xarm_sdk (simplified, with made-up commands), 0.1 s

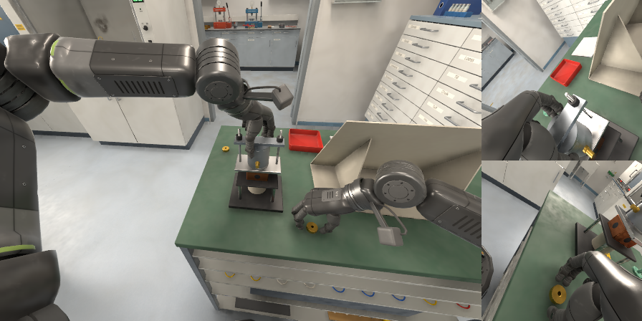R 400 -69 16, -1 0 -100, 7 100 0, 39, tips 15 20 124, 24 73 125, 6 74 125, -10 40 66, -21 39 59. L 482 101 188, -1 -3 -100, -96 29 0, 57, tips 15 -10 124, 24 -82 125, 7 -81 125, -10 -43 56, -22 -42 51. Base. Head 18 37. Camera 117 26 463, 71 24 -66, 30 -95 -3
right.set_servo_cartesian([400.4, -68.9, 16.3, -179.9, -0.4, 175.8])
right.set_gripper_position(343)
right.move_thumb(15.1, 19.7, 124.3)
right.move_index(23.8, 73.1, 125.3)
right.move_middle(6.3, 73.7, 125.1)
right.move_ring(-9.7, 39.8, 65.7)
right.move_little(-21.3, 38.8, 59.0)
left.set_servo_cartesian([481.9, 100.7, 187.8, 179.8, -1.7, -106.9])
left.set_gripper_position(502)
left.move_thumb(15.2, -9.7, 124.5)
left.move_index(24.1, -81.6, 125.5)
left.move_middle(6.5, -81.1, 125.4)
left.move_ring(-10.2, -42.9, 55.7)
left.move_little(-22.0, -41.9, 50.6)
base.move(0.0, 0.0, 0.0)
head.move(17.6, 36.7)

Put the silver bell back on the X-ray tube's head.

right.set_servo_cartesian([400.3, -68.4, 16.3, -180.0, -0.4, 175.8])
right.set_gripper_position(300)
right.move_thumb(15.1, 23.7, 124.3)
right.move_index(23.8, 71.1, 125.3)
right.move_middle(6.3, 72.4, 125.2)
right.move_ring(-9.8, 39.7, 66.3)
right.move_little(-21.1, 38.6, 59.3)
left.set_servo_cartesian([482.1, 100.4, 203.7, 179.8, -1.7, -106.9])
left.set_gripper_position(632)
left.move_thumb(15.2, -3.1, 124.5)
left.move_index(24.1, -88.8, 125.5)
left.move_middle(6.5, -90.1, 125.4)
left.move_ring(-10.3, -41.9, 59.7)
left.move_little(-22.0, -40.9, 53.6)
